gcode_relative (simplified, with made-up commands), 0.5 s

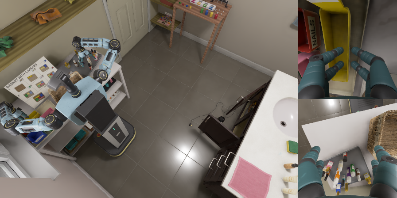R 372 -326 1033, -6 1 -100, 20 98 0, 112, tips 19 -66 131, 19 66 131, -19 66 131, -19 -66 131. L 546 397 845, -10 0 -99, 99 0 -10, 16, tips 19 16 131, 19 -16 131, -19 -16 131, -19 16 131. Base. Camera -699 122 2210, 28 -34 -90, -81 -59 -3

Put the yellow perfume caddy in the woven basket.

T2 G91 G1 X0.4 Y0.4 Z-7.5 A0.0 B0.0 C0.0 S0.0
T2 M100 (thumb) 0.0 -6.9 0.0
T2 M100 (index) 0.0 7.2 0.0
T2 M100 (middle) 0.0 7.2 0.0
T2 M100 (ring) 0.0 -7.3 -0.1
